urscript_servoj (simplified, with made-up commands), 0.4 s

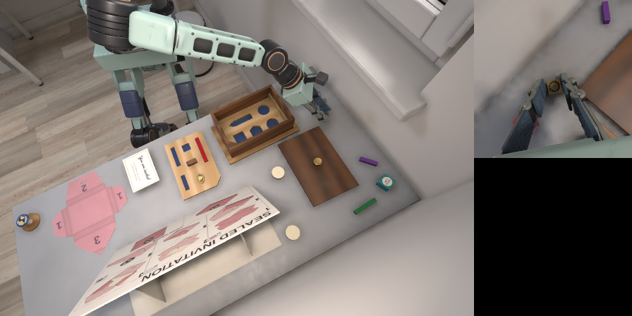R joints -21 65 58 88 94 -28 38, 384 630 31, 16 60 -79, 97 -26 0, 30. Torso joints 269. Base. Camera 810 380 748, -39 -5 -92, 10 99 -9
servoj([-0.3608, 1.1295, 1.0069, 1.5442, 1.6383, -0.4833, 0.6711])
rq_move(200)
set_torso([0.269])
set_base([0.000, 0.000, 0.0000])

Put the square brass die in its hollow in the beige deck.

rq_move(229)
